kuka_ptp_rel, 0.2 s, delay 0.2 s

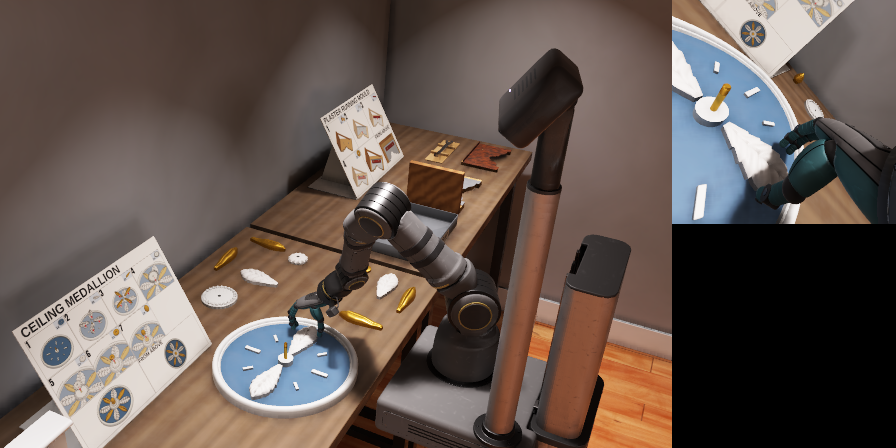R joints -24 41 -40 127 -52 -33 55, 466 -65 46, 0 -1 -100, 100 2 0, 56, tips 12 4 104, 18 73 105, 3 73 105. Torso joints 586. Base. Camera -221 1229 1146, 38 -79 -48, -89 -45 4

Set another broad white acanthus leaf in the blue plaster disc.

PTP_REL {A1 6.23, A2 2.15, A3 -2.15, A4 -2.90, A5 -5.86, A6 -5.18, A7 1.01}
GRIP(63.1)
